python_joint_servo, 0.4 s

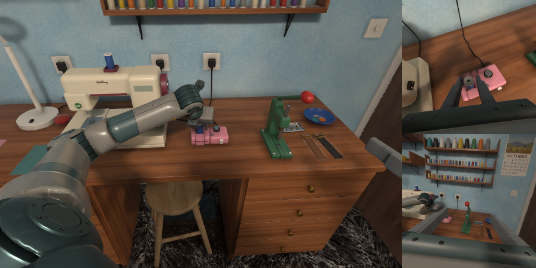R joints 39 19 -18 137 -131 69 14, 583 -18 324, 61 79 -7, 79 -62 -5, 128. L joints 35 61 -28 110 -143 88 58, 652 538 65, 53 31 -79, 51 -86 0, 41. Torso joints 594. Camera 120 59 573, 59 53 -61, 66 -75 0
right.servo_j([0.675, 0.336, -0.319, 2.390, -2.281, 1.203, 0.244])
right.gripper.move(0.128)
left.servo_j([0.611, 1.059, -0.491, 1.919, -2.494, 1.533, 1.021])
left.gripper.move(0.041)
torso.move(0.594)

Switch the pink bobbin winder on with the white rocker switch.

right.servo_j([0.675, 0.337, -0.318, 2.388, -2.280, 1.201, 0.243])
left.servo_j([0.639, 1.012, -0.513, 2.061, -2.536, 1.716, 1.155])
